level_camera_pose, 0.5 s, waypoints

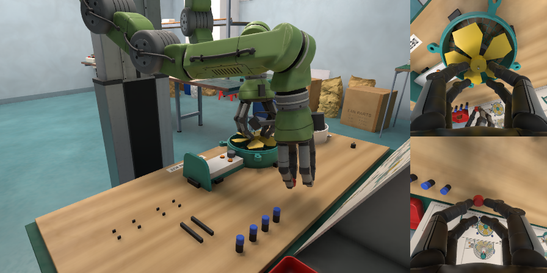R 189 275 456, 18 98 -10, 47 0 88, 17, tips 18 -16 147, 18 17 147, -18 11 144, -18 -9 144. L 141 260 675, 4 98 -20, 99 0 16, 34, tips 19 24 147, 18 -25 147, -18 -22 146, -18 23 146. Base. Camera 351, -1 37 93, 100 2 0
R547569364518598490547500588017t500500500i500500500m500500500r500500500 L535565419504598480599500516034t500500500i500500500m500500500r500500500 B500500500

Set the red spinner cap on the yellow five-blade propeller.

R547569364518598490547500588003t500504499i500495498m500502501r500499500 L535565419503598479599500516041t500503500i500497500m500494501r500505500
